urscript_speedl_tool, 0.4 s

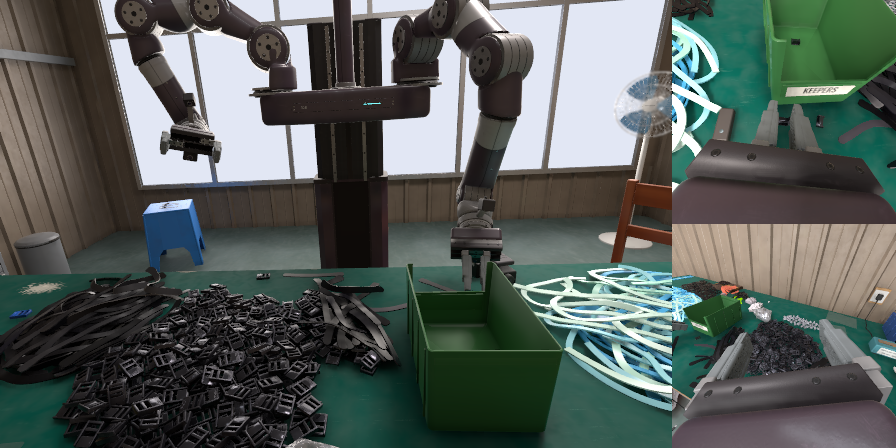R -314 89 788, 30 15 -94, -90 -28 -34, 94. L 245 352 611, -22 59 -78, -96 3 29, 20. Camera 405, -2 33 95, 100 6 0

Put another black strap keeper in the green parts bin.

speedl(in_tool([-0.001, 0.002, 0.000, 0.00, 0.00, 0.00]), a=5) # right
rq_move(0) # right
speedl(in_tool([0.184, 0.086, 0.020, 0.35, -0.19, -0.02]), a=5) # left
rq_move(254) # left
